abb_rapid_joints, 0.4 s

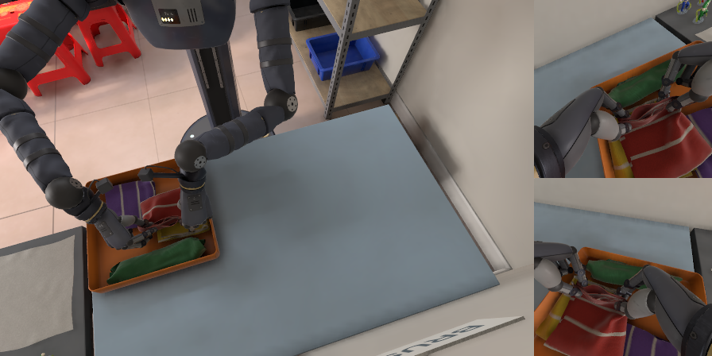R joints 73 36 -91 72 100 -41 26, 620 -104 56, -32 47 -82, 94 25 -22, 2, tips 14 34 126, 25 50 126, 7 51 126, -10 43 56, -22 42 51. L joints 42 8 -46 85 21 -83 70, 593 -12 52, -11 -37 -92, -94 -26 21, 1, tips 14 -34 125, 24 -49 125, 8 -52 127, -10 -43 56, -22 -41 51. Torso joints 678. Base. Camera 878 229 847, -45 -2 -89, 2 100 -3
T_ROB_R: MoveAbsJ [72.9,35.8,-91.3,72.1,100.1,-40.9,25.6], vmax, fine, tool0;
T_ROB_R: g_MoveTo 1.6;
T_ROB_R: Set_thumb [14.2,33.9,125.5];
T_ROB_R: Set_index [25.3,49.8,125.6];
T_ROB_R: Set_middle [6.8,51.2,125.5];
T_ROB_R: Set_ring [-10.0,43.0,55.8];
T_ROB_R: Set_little [-21.9,42.0,50.8];
T_ROB_L: MoveAbsJ [42.5,8.4,-46.4,85.0,21.2,-83.0,69.5], vmax, fine, tool0;
T_ROB_L: g_MoveTo 0.6;
T_ROB_L: Set_thumb [14.3,-34.5,125.4];
T_ROB_L: Set_index [24.4,-48.6,125.2];
T_ROB_L: Set_middle [7.9,-51.5,126.5];
T_ROB_L: Set_ring [-10.3,-43.0,55.8];
T_ROB_L: Set_little [-21.8,-41.4,51.1];
Set_torso [678.0];
Set_base [0.0,0.0,0.0];

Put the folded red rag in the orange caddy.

T_ROB_R: MoveAbsJ [72.3,34.4,-90.9,69.6,100.6,-41.4,24.3], vmax, fine, tool0;
T_ROB_R: g_MoveTo 0.0;
T_ROB_R: Set_thumb [16.5,56.2,117.7];
T_ROB_R: Set_index [21.5,40.8,121.7];
T_ROB_R: Set_middle [5.5,42.6,120.8];
T_ROB_R: Set_ring [-9.9,42.5,55.8];
T_ROB_R: Set_little [-21.5,41.8,51.0];
T_ROB_L: MoveAbsJ [42.8,8.0,-46.0,82.7,21.9,-81.8,68.6], vmax, fine, tool0;
T_ROB_L: g_MoveTo 0.3;
T_ROB_L: Set_thumb [16.8,-55.1,118.3];
T_ROB_L: Set_index [21.6,-40.9,121.8];
T_ROB_L: Set_middle [5.7,-41.5,121.4];
T_ROB_L: Set_ring [-10.5,-42.7,55.7];
T_ROB_L: Set_little [-21.1,-40.6,51.5];
